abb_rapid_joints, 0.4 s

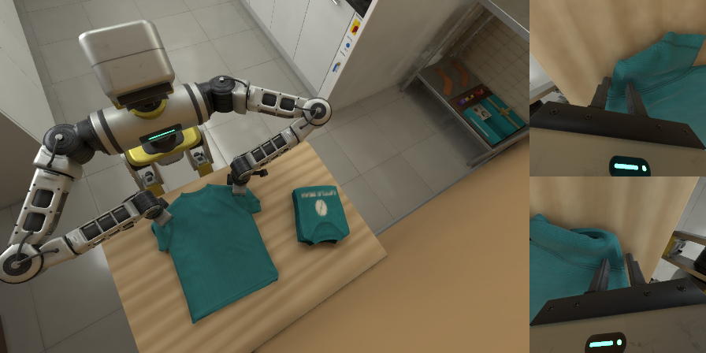R joints 79 41 -103 139 -105 82 -14, 228 -117 817, -10 0 -99, -91 -40 9, 30. L joints 99 52 -125 139 -104 68 149, 255 180 815, -6 0 -100, 87 -49 -5, 29. Torso joints 363. Base. Camera 573 -14 1768, -30 30 -91, 48 87 12
T_ROB_R: MoveAbsJ [78.9,40.8,-103.4,138.8,-105.3,81.9,-14.0], vmax, fine, tool0;
T_ROB_R: g_MoveTo 29.8;
T_ROB_L: MoveAbsJ [99.0,51.6,-124.7,139.4,-104.4,67.9,149.0], vmax, fine, tool0;
T_ROB_L: g_MoveTo 29.4;
Set_torso [363.3];
Set_base [0.0,0.0,0.0];

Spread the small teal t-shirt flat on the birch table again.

T_ROB_R: MoveAbsJ [78.9,40.4,-103.2,137.9,-105.0,81.8,-14.6], vmax, fine, tool0;
T_ROB_R: g_MoveTo 22.3;
T_ROB_L: MoveAbsJ [98.5,50.9,-124.4,138.1,-103.5,67.5,148.1], vmax, fine, tool0;
T_ROB_L: g_MoveTo 21.5;
Set_base [0.1,0.0,0.0];
